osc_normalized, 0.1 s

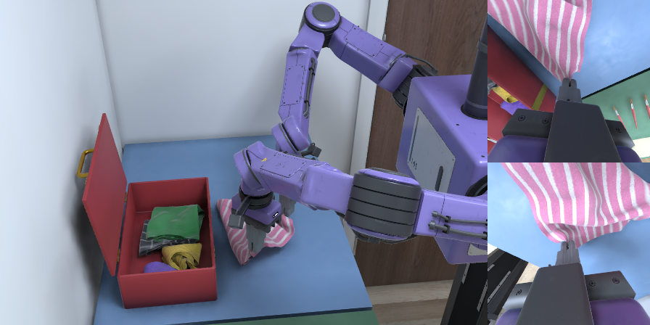R 395 -128 61, 0 -1 -100, 76 -65 0, 2. L 486 23 94, 1 0 -100, -74 67 0, 2. Base. Camera 560 856 890, -5 -82 -57, -100 7 -2

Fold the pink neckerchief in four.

[-0.010, -0.022, 0.070, 0.004, -0.002, 0.057, 0.95, -0.036, 0.001, 0.052, 0.004, 0.000, 0.055, 0.96, 0.000, 0.000, 0.000]
